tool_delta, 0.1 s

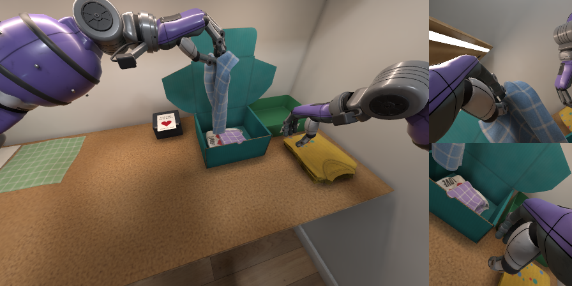R 240 301 314, -1 100 1, -34 -1 94, 32, tips 15 23 124, 21 71 125, 4 70 125, -13 71 122. L 8 107 384, 65 70 30, -70 70 -13, 0, tips 16 -42 123, 21 -56 125, 4 -57 125, -12 -51 122. Base. Head 0 46. Camera 463, 0 72 70, 100 0 0

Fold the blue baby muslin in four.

R500500500t500499500i500500500m500499500 L500500500t500490496i499507497m500504499r500500500 B510479494 E500501
